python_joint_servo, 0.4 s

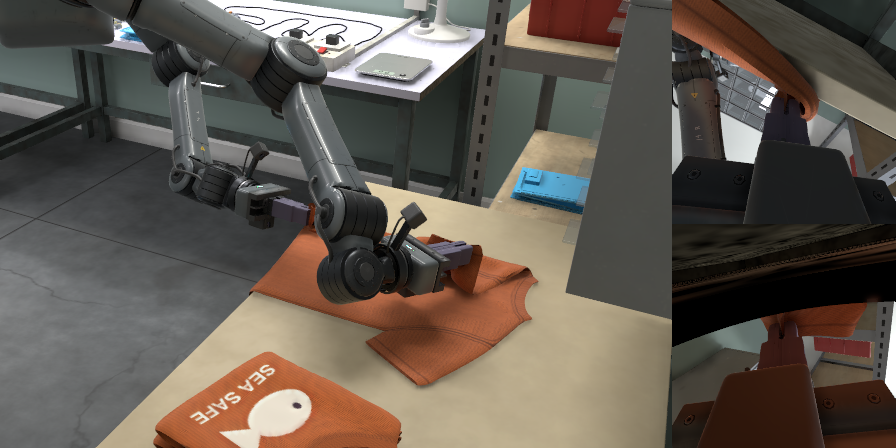R joints 63 7 112 76 27 -107 36, 527 -566 815, 95 29 -14, -29 96 0, 3. L joints 38 -12 -121 61 54 -12 -115, 364 -316 773, 57 -82 6, 81 55 -23, 3. Torso joints 341. Base. Camera 25 -1396 1366, 30 83 -47, 95 -32 4
right.servo_j([1.101, 0.126, 1.957, 1.321, 0.475, -1.862, 0.624])
right.gripper.move(0.003)
left.servo_j([0.666, -0.202, -2.105, 1.057, 0.948, -0.217, -1.999])
left.gripper.move(0.003)
torso.move(0.341)
base.move(0.000, 0.000, 0.000)

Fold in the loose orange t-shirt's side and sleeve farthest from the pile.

right.servo_j([1.106, 0.104, 1.926, 1.342, 0.479, -1.871, 0.636])
left.servo_j([0.667, -0.201, -2.106, 1.058, 0.947, -0.219, -2.000])
left.gripper.move(0.002)
